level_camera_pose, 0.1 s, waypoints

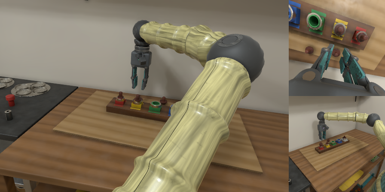R 3 346 876, -1 100 -2, -98 0 22, 30. Base. Camera 461, 3 42 91, 100 -7 0
R501587469499600498402500522030 B500500500

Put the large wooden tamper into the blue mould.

R501596476500600500402500521030
